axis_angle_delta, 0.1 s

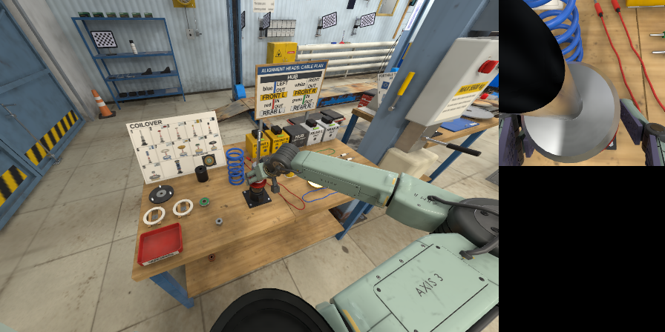R 723 141 127, 40 42 -81, 65 -76 -8, 79. Base. Head 17 41. Camera 236 25 624, 72 22 -65, 30 -96 0

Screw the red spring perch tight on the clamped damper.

position: -0.1 0.0 -0.1; rotation: -0.02 0.01 -1.00 18.6; gripper: 6.6
base: 0.0 0.0 0.0
head: -0.2 0.0
